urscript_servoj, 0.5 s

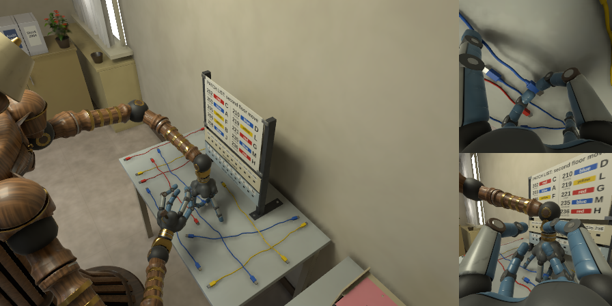R joints 69 61 -133 123 74 38 101, 565 -7 1023, 59 74 31, 69 -27 -67, 50, tips 0 -35 179, 35 0 179, 0 35 179, -35 0 179. L joints 28 78 -106 90 78 -74 -98, 691 68 800, 0 0 -100, 96 29 0, 9, tips 0 15 162, 131 0 170, 0 -14 162, -131 0 170. Torso joints 327. Base. Camera 365 -934 2049, 31 69 -65, 92 -40 2
servoj([1.2002, 1.0636, -2.3176, 2.1477, 1.2972, 0.6599, 1.7574]) # right
rq_move(190) # right
set_thumb([0.000, -0.035, 0.179]) # right
set_index([0.035, 0.000, 0.179]) # right
set_middle([0.000, 0.035, 0.179]) # right
set_ring([-0.035, 0.000, 0.179]) # right
servoj([0.4905, 1.3699, -1.8477, 1.5729, 1.3567, -1.2966, -1.7082]) # left
rq_move(243) # left
set_thumb([0.000, 0.015, 0.162]) # left
set_index([0.131, 0.000, 0.170]) # left
set_middle([0.000, -0.014, 0.162]) # left
set_ring([-0.131, 0.000, 0.170]) # left
set_torso([0.327])
set_base([0.000, 0.000, 0.0000])

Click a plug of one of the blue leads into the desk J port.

servoj([1.1998, 1.0636, -2.3184, 2.1462, 1.2959, 0.6611, 1.7589]) # right
rq_move(189) # right
set_index([0.035, 0.000, 0.180]) # right
set_ring([-0.035, 0.000, 0.180]) # right
servoj([0.5480, 1.4785, -1.7257, 1.6710, 1.4937, -1.4225, -1.5202]) # left
rq_move(255) # left
set_thumb([0.000, 0.006, 0.156]) # left
set_index([0.127, 0.000, 0.173]) # left
set_middle([0.000, 0.000, 0.152]) # left
set_ring([-0.124, 0.000, 0.173]) # left
set_base([0.000, 0.000, 0.0004])
